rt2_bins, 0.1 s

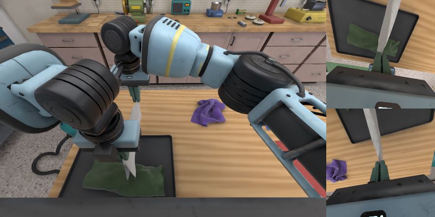R 501 99 1037, -1 -2 -100, 0 100 -2, 3. L 293 104 1036, 0 -2 -100, 0 -100 2, 2. Base. Head 0 49. Camera 170 3 1357, 66 0 -75, 0 -100 0

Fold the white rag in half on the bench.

0 128 128 128 128 128 128 242 128 128 128 128 128 128 255 125 118 128 128 128
